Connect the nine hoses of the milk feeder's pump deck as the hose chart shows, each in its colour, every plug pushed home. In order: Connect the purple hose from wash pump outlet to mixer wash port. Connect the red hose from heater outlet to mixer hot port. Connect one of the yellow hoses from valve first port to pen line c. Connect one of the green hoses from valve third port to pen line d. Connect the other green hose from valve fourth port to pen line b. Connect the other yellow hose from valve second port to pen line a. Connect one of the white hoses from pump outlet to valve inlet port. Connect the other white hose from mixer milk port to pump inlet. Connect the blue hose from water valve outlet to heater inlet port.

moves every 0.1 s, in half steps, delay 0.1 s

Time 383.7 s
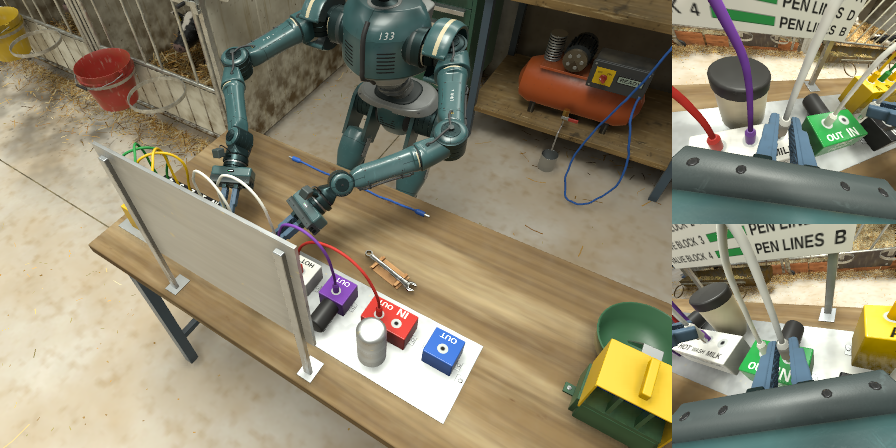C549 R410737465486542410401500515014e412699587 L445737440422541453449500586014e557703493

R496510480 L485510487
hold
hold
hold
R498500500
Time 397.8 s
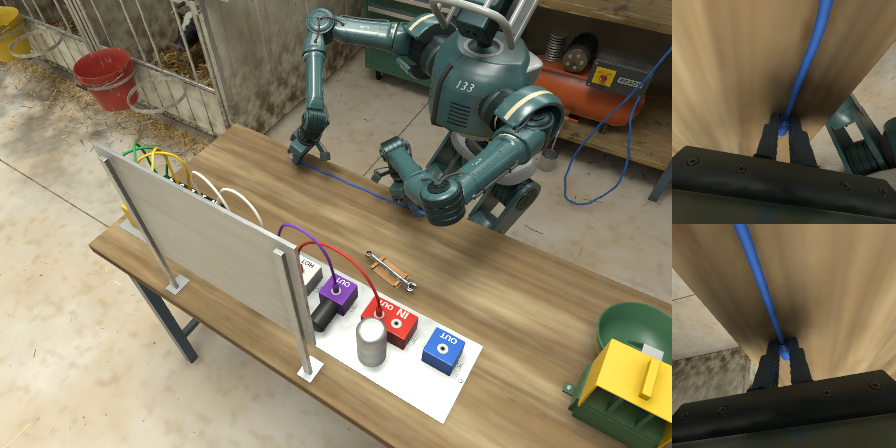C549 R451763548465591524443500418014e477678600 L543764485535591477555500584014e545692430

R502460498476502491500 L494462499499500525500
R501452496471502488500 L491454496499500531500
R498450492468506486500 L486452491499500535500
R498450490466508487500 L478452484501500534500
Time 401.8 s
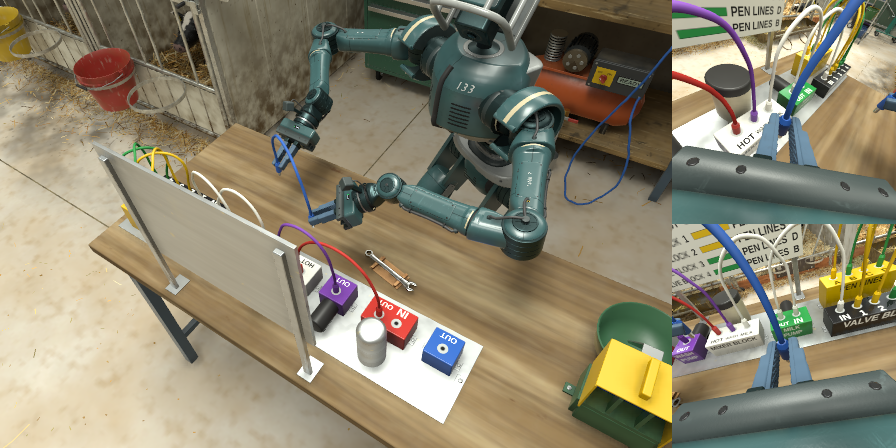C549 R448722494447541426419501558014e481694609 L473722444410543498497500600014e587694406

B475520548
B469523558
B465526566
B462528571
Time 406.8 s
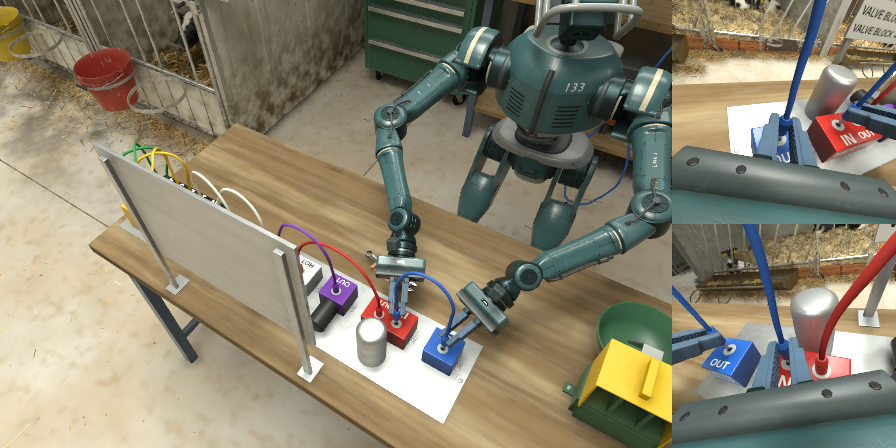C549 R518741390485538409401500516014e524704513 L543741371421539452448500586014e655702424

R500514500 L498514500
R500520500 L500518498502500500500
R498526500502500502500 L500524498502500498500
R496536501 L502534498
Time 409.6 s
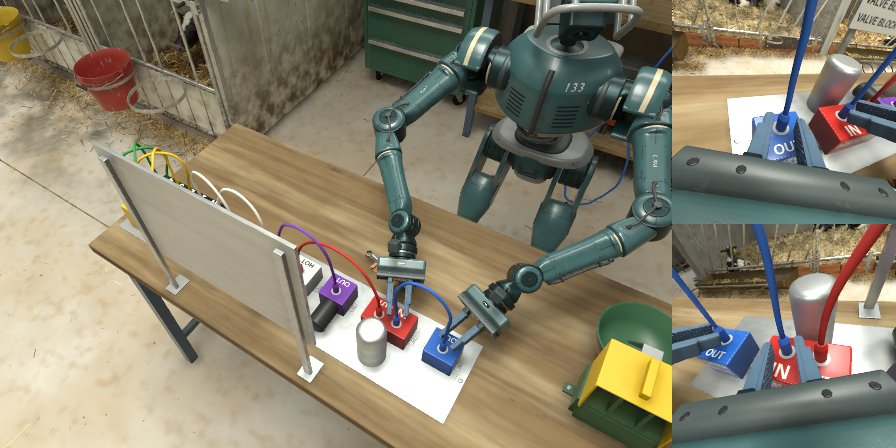C549 R519743395485540410401499516027e520706518 L548743374422541453448500586027e661704422

R513474589510500498540 L579476544504500491540
R503472598512500497540 L593474539506500490540
R489474601512498497539 L599476530506500490538e596460491
R473478602512498497500 L605480514506500490500e596450497
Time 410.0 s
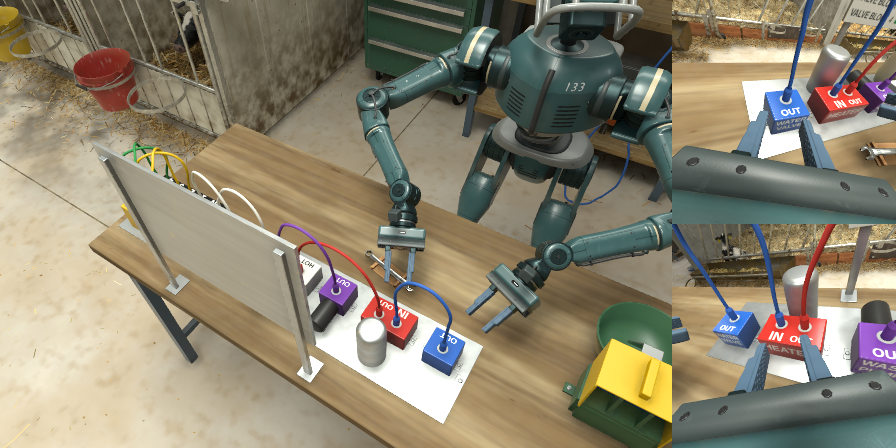C549 R519737416486547413401500516049e510699535 L567738383425548454448500585050e681698419

R460482599512500497500 L606484499506502489500e593454506
R454484598512500497500 L607486493508502488500e591458513
R454484598512500497500 L607486493508500490500e590462519
R452486599512500499500 L609486493508500488500
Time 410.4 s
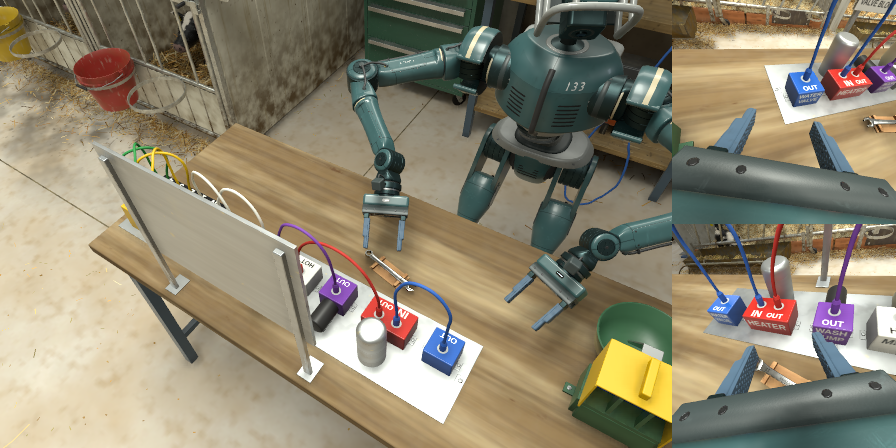C549 R510734438487554417401500516070e505690556 L590734382429555457448500586070e701689422

R452482597512500499500 L607484491506500489500
R456486589512500497500 L599486493506500490500
R460486580512500497500 L590488492506500490500
R469490562510500498500 L570490493505502493500
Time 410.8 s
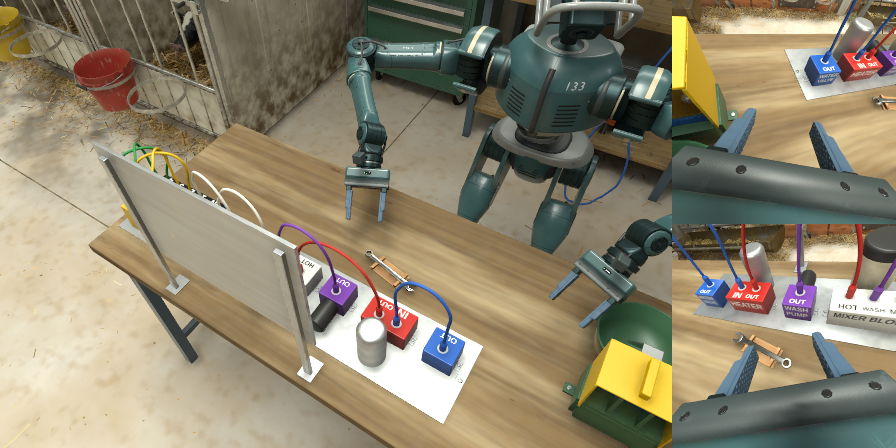C549 R501731455487560421401500516070e506686570 L610731381432561459448500586070e715685428

R479492544 L546494496503502495500
R489496523502500500500 L524498497
hold
hold
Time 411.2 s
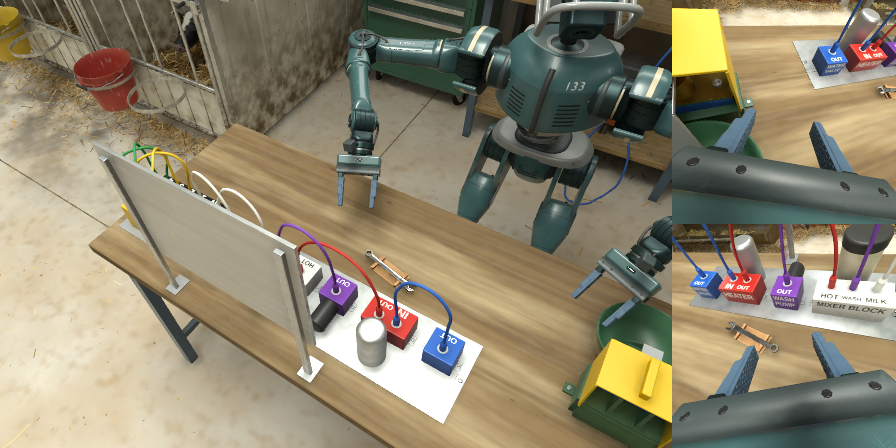C549 R498729463488563423401500516070e508686579 L619729381434564461449500586070e723685433

hold
L500500500
hold
hold
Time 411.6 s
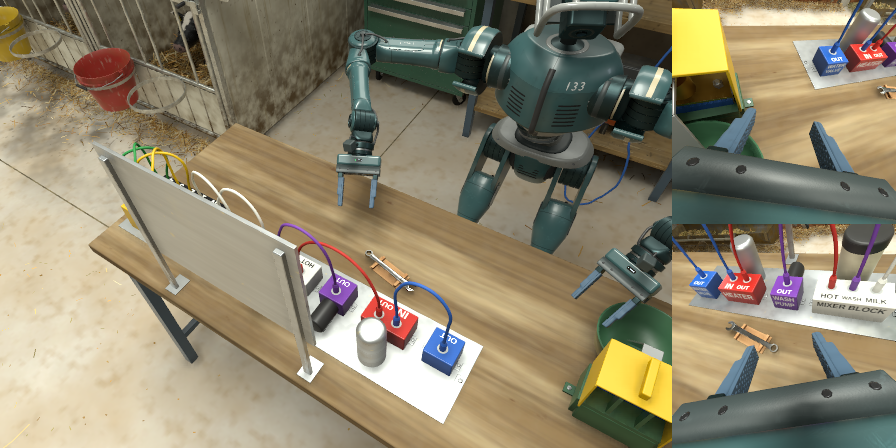C549 R498729463488563423401500516070e508686579 L619729381434564461449500586070e723685433

hold
hold
hold
hold
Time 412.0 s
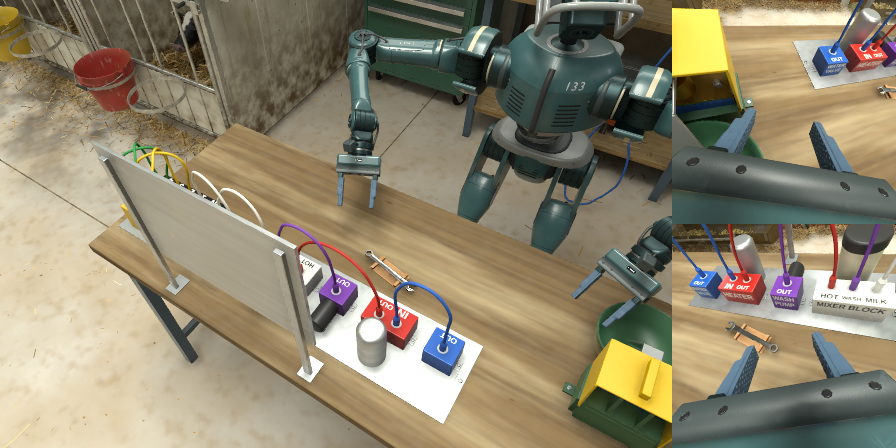C549 R498729463488563423401500516070e508686579 L619729381434564461449500586070e723685433

done
